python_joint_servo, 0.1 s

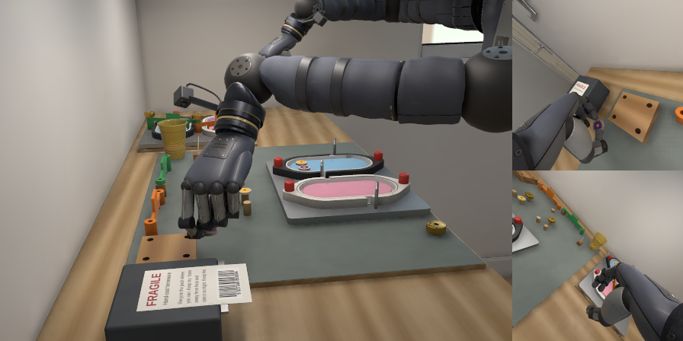R joints 87 81 -86 110 79 -56 18, 519 -371 146, 0 0 -100, 97 26 0, 34, tips 15 22 124, 24 71 126, 6 71 125, -10 40 66, -22 39 60. L joints 74 27 -75 64 34 -94 93, 696 285 66, 2 4 -100, -51 -86 -5, 9, tips 17 -29 107, 18 -63 108, 6 -44 67, -10 -41 60, -21 -40 54. Torso joints 636. Base. Camera 682 869 360, -8 -94 -33, -99 10 -3
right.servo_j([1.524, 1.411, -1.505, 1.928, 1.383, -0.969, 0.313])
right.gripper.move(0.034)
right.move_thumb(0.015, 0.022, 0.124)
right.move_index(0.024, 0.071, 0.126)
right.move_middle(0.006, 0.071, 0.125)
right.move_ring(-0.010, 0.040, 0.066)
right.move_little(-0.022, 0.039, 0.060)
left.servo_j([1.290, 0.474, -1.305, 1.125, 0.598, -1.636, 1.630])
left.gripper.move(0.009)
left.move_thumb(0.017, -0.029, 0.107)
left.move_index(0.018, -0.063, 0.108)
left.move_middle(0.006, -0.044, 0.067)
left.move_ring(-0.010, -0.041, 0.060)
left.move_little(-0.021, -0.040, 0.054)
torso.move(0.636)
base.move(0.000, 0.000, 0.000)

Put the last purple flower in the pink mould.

right.servo_j([1.524, 1.411, -1.506, 1.930, 1.381, -0.968, 0.315])
right.move_ring(-0.010, 0.040, 0.065)
right.move_little(-0.021, 0.039, 0.059)
left.servo_j([1.311, 0.531, -1.325, 1.296, 0.639, -1.663, 1.611])
left.gripper.move(0.000)
left.move_thumb(0.017, -0.031, 0.106)
left.move_index(0.019, -0.059, 0.106)
left.move_ring(-0.010, -0.042, 0.059)
left.move_little(-0.021, -0.039, 0.055)
